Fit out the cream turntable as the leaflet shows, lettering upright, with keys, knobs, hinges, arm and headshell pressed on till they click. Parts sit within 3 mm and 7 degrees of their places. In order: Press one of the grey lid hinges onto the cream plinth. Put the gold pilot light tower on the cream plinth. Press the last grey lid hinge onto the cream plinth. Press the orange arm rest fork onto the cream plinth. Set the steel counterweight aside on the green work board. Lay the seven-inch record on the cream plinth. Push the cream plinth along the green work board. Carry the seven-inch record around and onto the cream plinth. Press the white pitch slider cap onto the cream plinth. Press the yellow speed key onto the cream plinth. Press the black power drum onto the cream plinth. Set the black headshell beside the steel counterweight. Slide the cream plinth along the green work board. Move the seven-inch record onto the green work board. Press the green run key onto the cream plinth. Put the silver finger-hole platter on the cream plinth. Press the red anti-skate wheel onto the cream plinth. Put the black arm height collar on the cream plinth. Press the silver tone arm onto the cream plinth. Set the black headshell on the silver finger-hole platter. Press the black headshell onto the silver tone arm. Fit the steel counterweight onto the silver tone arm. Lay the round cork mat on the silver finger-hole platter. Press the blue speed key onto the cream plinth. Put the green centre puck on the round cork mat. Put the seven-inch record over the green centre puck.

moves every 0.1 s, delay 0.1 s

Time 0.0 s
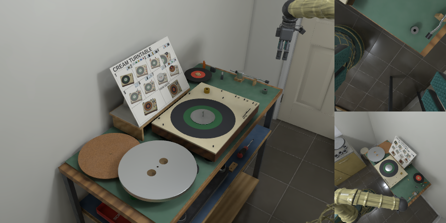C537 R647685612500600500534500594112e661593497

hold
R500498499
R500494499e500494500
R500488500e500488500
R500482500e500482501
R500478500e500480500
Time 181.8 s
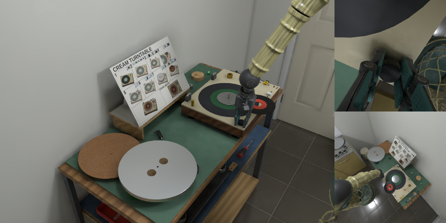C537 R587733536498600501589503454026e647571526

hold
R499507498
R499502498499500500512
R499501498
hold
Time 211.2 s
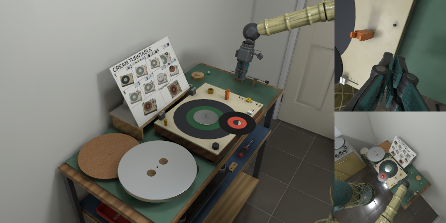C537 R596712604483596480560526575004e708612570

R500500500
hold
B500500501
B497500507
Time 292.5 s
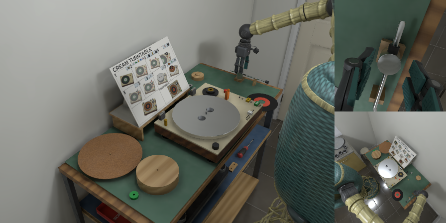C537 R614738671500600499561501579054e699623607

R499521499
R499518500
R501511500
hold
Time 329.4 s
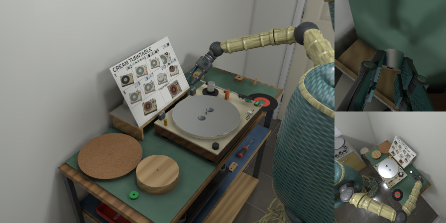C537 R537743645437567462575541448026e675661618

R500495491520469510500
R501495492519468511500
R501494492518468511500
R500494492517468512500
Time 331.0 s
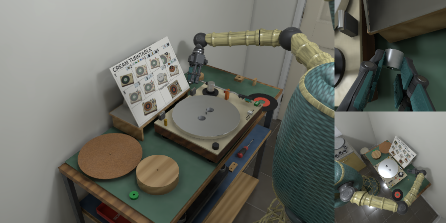C537 R538734632480576438452548574026e657668618

R500494492503466518500e487506498
R500494491502466519500e488508498
R500495492501467519500
R501495493500467519500
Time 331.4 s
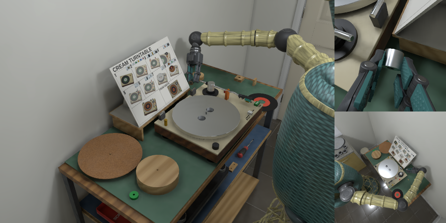C537 R538732629491575435412525541026e651670618

R501494492499466519500
R500494492498467519500e485508498
R500494492496468519500
R501495492494467520500
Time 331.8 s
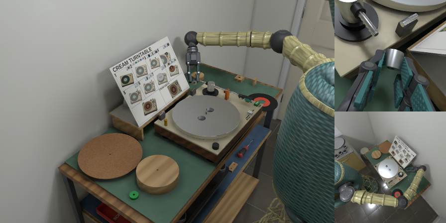C537 R538729626505573432401494487026e644673617

R501494492494468520500
R500494492493469519500
R500494492493471519500e485507498
R500496494494477515500e489507498
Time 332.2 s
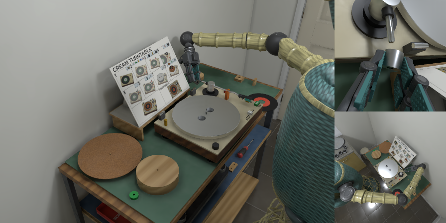C537 R538727623515570430420467450026e640674616

R500497496495484510500e492504498
R500498497497490506500e493503499
R500498498498494504500
R500499499499497502500
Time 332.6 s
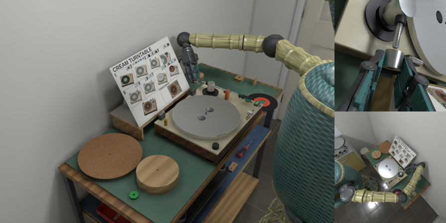C537 R538726621522568430442451434026e636676615

R500499499
hold
hold
R503498499
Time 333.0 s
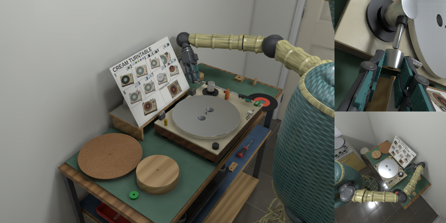C537 R538726621522568430445450433026e636676615

R506497499
R506498498500500501500
R504499497
R505499496
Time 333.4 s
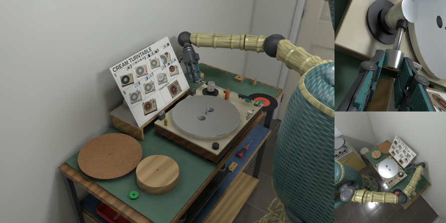C537 R540726621521569430446449433026e638676616

R505500495
hold
R505500494500499499500
hold
hold
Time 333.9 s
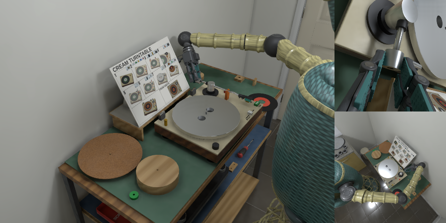C537 R540726621521569430446449433026e639675616

R501500498
R498500501
R497499501
hold
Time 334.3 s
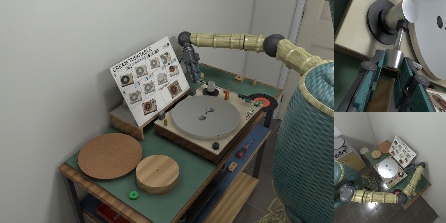C537 R540726621522568430446449433026e638675615

R499500500
R499499499
hold
R500499499
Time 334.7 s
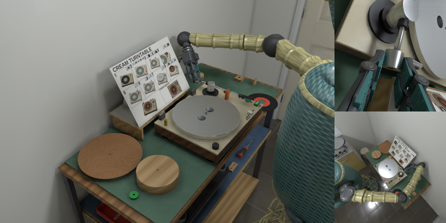C537 R539726621522568430446449433026e637675615

R501499500
R500498500
R500497499
R500498498
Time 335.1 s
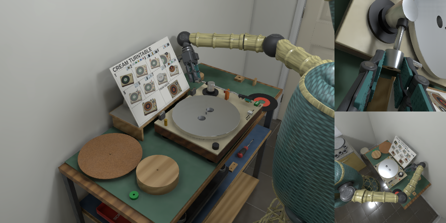C537 R539725622522568430446449433026e637675615

R501499498
R502499497
R502499497
hold
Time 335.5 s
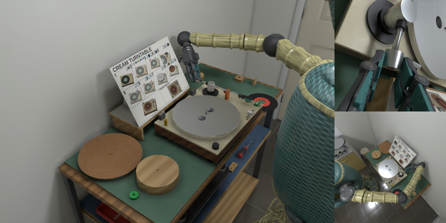C537 R540725621522568431446449433026e638675615

hold
hold
R503499497
R506499495
R508499492
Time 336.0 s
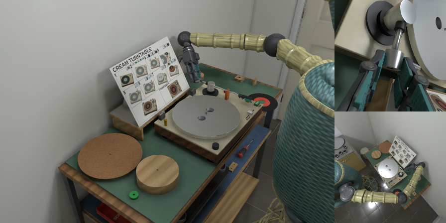C537 R540725620522568431446449433026e639675616

R509499492
R508499493
R507499493e510504501
R508499493
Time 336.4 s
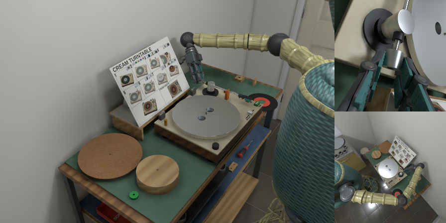C537 R544725618522569431446450433026e643674617

R508499492
R505499494
hold
hold
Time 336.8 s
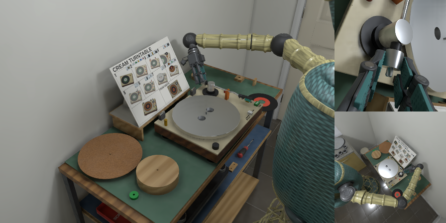C537 R547725615522568431446449433026e648675617

R500499498
R501499498
R501499498
hold
hold
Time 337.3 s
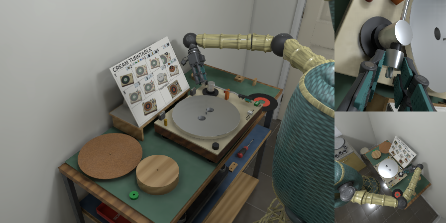C537 R547725615522568431446449433026e648675617

hold
R500500498500500500527
hold
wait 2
R500497500
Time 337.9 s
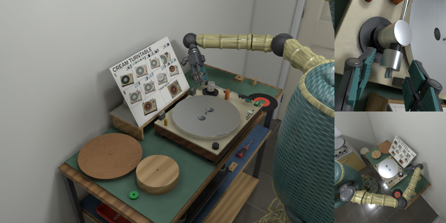C537 R547725615522568431446449433053e648675617

R500489500
R500479499
R500470499
R500466499e501489501
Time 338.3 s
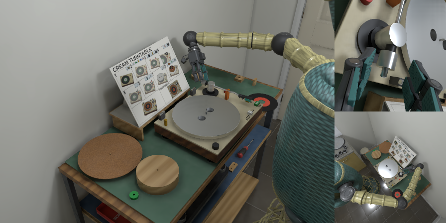C537 R547721615522568430446449433053e648673617

R500470499e500491501
R500479499e501495500
R499489499e499498500
Re499497500
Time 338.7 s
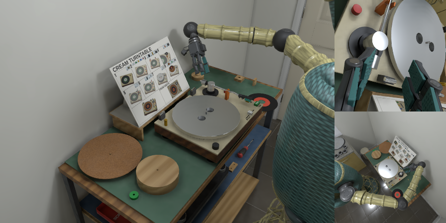C537 R547708615522569431446449433053e649669618

R500500499
hold
hold
R499500501 B499500500
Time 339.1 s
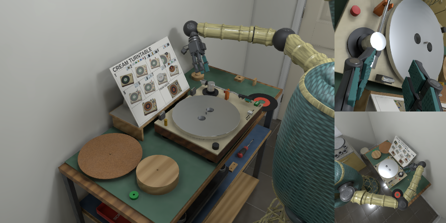C537 R547708615522568430446449433053e649669618

R498500502 B497500501
R497499502 B495500502
R496499503 B494500503
R495499505 B492500504
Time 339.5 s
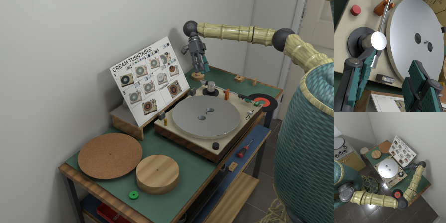C537 R547708615522568430446449433053e648668617

R494500507500501500500 B490500505
R494499508 B488500506
R495499509501501500500 B487500506
R495499510501501500500 B486500506
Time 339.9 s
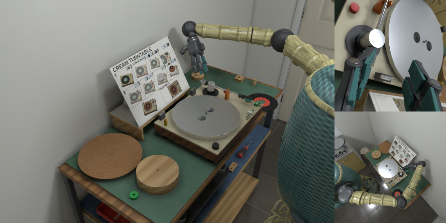C537 R545708614523568430446449433053e646668614

R495500512500501500500 B485500507
R495500513500501500500 B485500508
R495499513500501500500 B484500507
R494499513500501500500e490490498 B484500507
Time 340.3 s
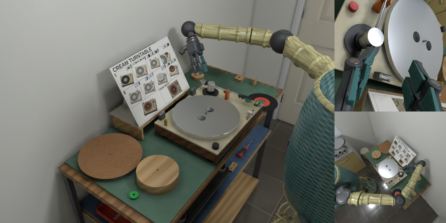C537 R545708614523568431447449432053e643667609

R496499513501502500500e492488498 B484500508
R496499513e493488498 B484500508
R496500512500501500500e490489498 B484500507
R497501512500501500500e491493498 B485500506
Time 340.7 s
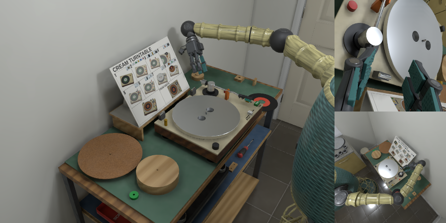C537 R544707613523568431447449432053e641663604

R497498513501502500500e493492499 B487500506
R498500512 B488500506
R498500509500501500500 B489500505
R499500508500501500500 B490500504
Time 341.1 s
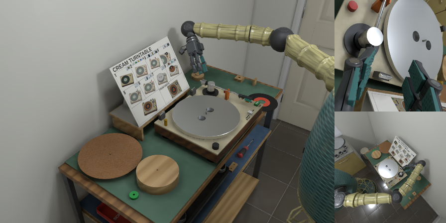C537 R545708614523568431446450432053e638660600

R500499508 B492500503
R501499506500501500500 B494500503
R501500504 B496500502
R502500503
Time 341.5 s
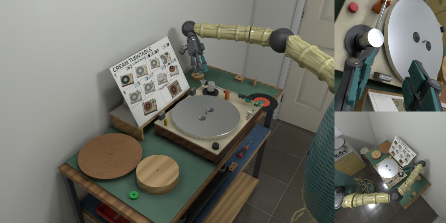C537 R545707614523568430446449433053e638660597

R503499502
R503499501
Re503494500
R500499499
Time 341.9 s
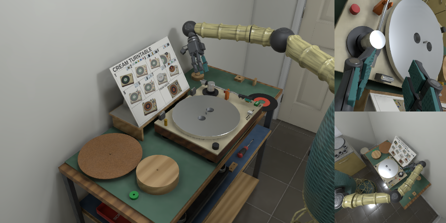C537 R547708615523568430446449433053e639660597

hold
hold
hold
R498489495501501500500
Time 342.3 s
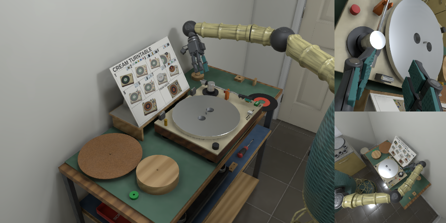C537 R547708615523568430446449433053e639659597

R493480489502504500500
R484486476504509501500
R475500463506515502500
R471508457505520501500
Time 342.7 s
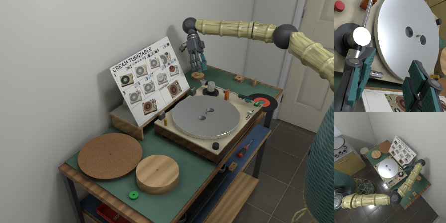C537 R542703608516571432440452436053e641656598

R470509457503523499491
R469509456501526498500
R469508456499528497500e512504504
R470508456496529495500e510507503
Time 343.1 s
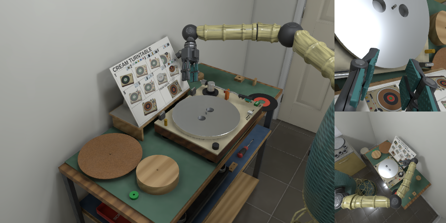C537 R528707589494575434420456458044e648654599

R470509456494529494500
R470509456492531493500
R470509456491532493500
R470509456489533492500
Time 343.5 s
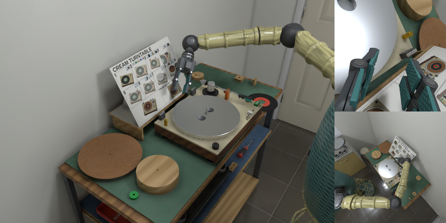C537 R513711569469570435407465507044e650655600

R470509456487533491500e497498499
R469509456486534490500e493497498
R469509457485534490500e488490496
R470508457485534491500
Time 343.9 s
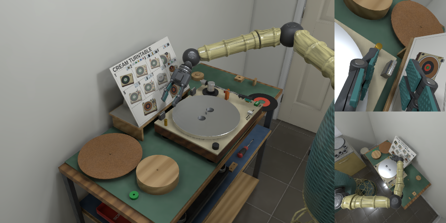C537 R500715550448563442419484556044e646652599

R472509458485534492500
R474507461485531493500
R476507465485529494500
R477507468486527495500
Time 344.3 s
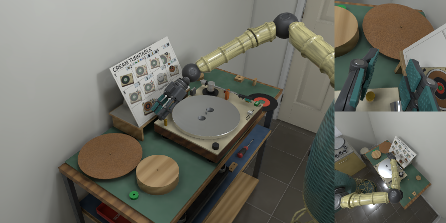C537 R490718536433559455448505585044e637641595

R478507468485527496500
R478507469485528497500e444444448
R476507467481532498500e443458445
R472508464475539501500e441477445
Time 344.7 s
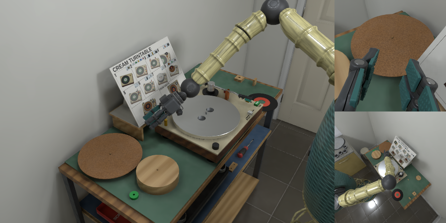C537 R480721522420553472486529595044e616617578

R474509465473539504500
R480508472476534506500
R485506478477529507500
R486504480477527508500
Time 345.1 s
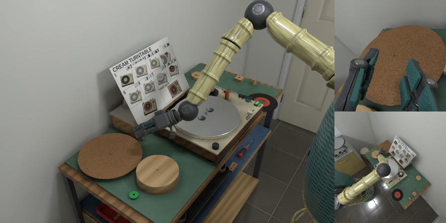C537 R470724509409542499528563573044e595616561

R486505479477527508500
R485505478476526509500
R485504477475525510500
R486504479475525510500
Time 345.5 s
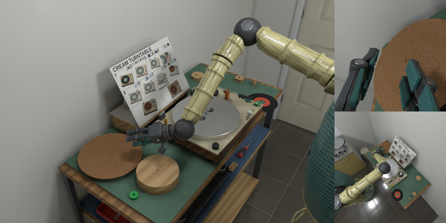C537 R463726500408534521540586531044e585632557

R482505475472528510500
R476508465468533511500
R472510458470534510500
R471510456479530507500
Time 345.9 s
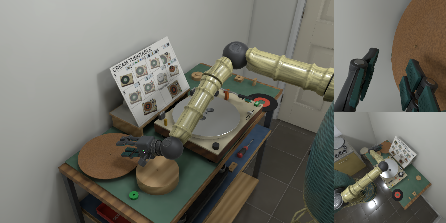C537 R455729488419536546527593475044e574654548

R471509456493523505500e465536428
R472509456507515503500e468530421
R474510459518507502500e478531428
R477512465525499502500e484526436
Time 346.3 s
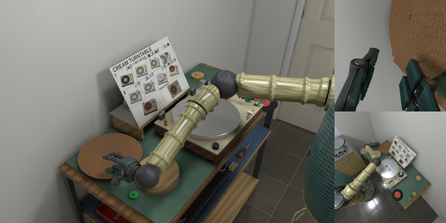C537 R442733470433533567511593465044e559671518

R484516475522496502500e491518452
R491520486e497516472
R496523495
R499524499501499500500
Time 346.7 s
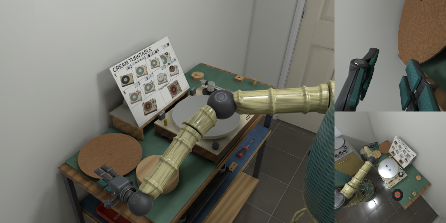C537 R436741461432516571510599488044e554680497

R500517500
R500509499
R500501500
hold
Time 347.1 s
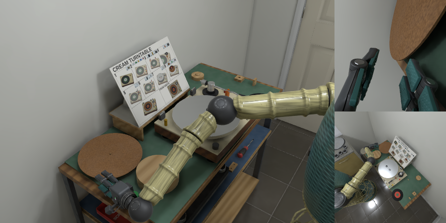C537 R436747461431515571510599489044e554685494

hold
hold
R494503508
R488506516500500499500
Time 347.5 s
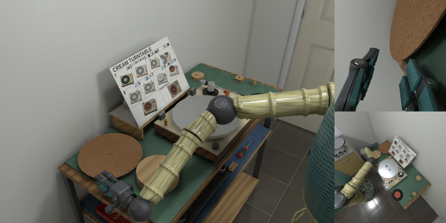C537 R436747461431515571511599489044e554685495

R484505519
R484502521
R489500520
R497500508
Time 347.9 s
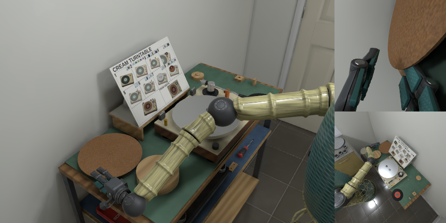C537 R430749469431516571511599489044e555687494

R500500499
hold
R500500499500500500460
R501500501500500500460
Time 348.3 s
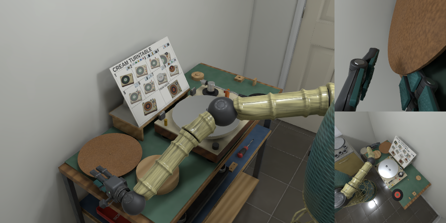C537 R429749469431516571511599489044e555687494

R501499500500500500460
R500499500500500500474
hold
hold
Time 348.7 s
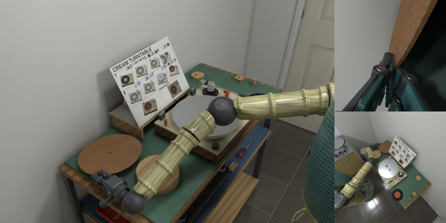C537 R429749469431516571511599489002e555687495

R500499500
R500489499
R500477498
R499471498
R497474497
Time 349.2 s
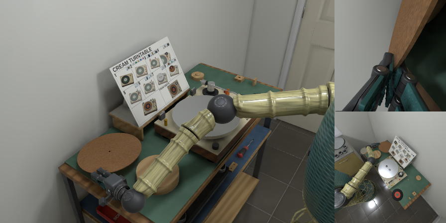C537 R429744469431516571511599489002e554683496

R497485497
R499495498
hold
hold
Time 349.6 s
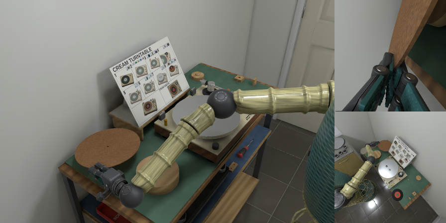C537 R428737468431516571511599488002e554679496

hold
hold
R500500500501500500500 B496500500
B485500500
B470500500
